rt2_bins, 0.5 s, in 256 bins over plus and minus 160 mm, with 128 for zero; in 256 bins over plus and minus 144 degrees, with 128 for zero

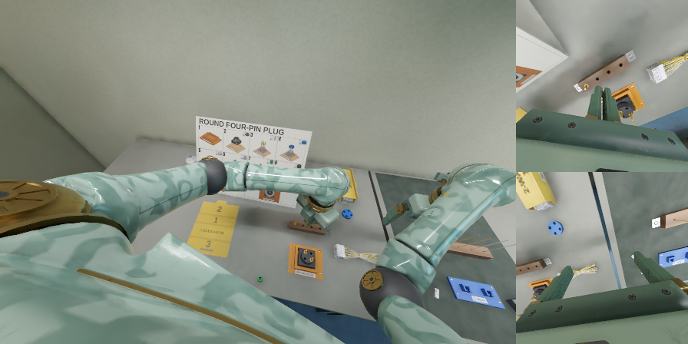R 500 -256 136, 0 0 -100, 25 -97 -1, 110. L 403 2 85, 0 0 -100, -47 -88 0, 5. Base. Head 28 50. Camera 117 36 621, 56 30 -77, 47 -88 0

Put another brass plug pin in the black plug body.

0 128 128 128 128 128 128 0 76 96 127 128 128 128 255 128 128 128 128 128
